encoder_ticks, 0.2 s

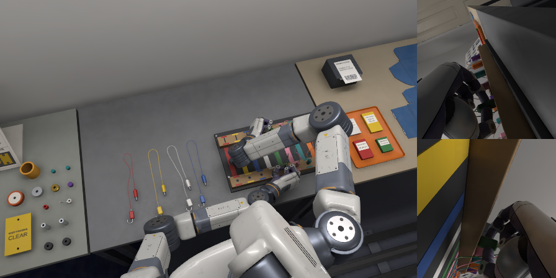R joints 80 34 -128 99 23 -107 69, 515 -358 847, -9 -92 -38, 99 -11 3, 3, tips 14 35 105, 18 59 108, 7 45 63, -10 43 56, -22 42 50. L joints 35 -9 -93 84 -25 -33 -12, 363 -336 850, 85 -41 -33, 43 90 -3, 0, tips 16 -36 107, 18 -57 109, 7 -45 63, -10 -43 56, -22 -41 51. Torso joints 709. Base. Camera 44 86 1936, 43 -16 -89, -34 -94 0
2955,2435,590,3177,2305,830,2837,3,14,35,105,18,59,108,7,45,63,-10,43,56,-22,42,50,2450,1950,991,3009,1761,1671,1912,0,16,-36,107,18,-57,109,7,-45,63,-10,-43,56,-22,-41,51,709,0,0,2048

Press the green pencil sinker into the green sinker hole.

2946,2434,585,3166,2305,847,2834,0,21,57,91,24,35,90,7,45,63,-10,43,55,-21,41,50,2446,1946,993,2985,1759,1685,1919,0,21,-61,89,25,-33,89,7,-45,63,-10,-43,56,-22,-41,51,707,0,0,2048
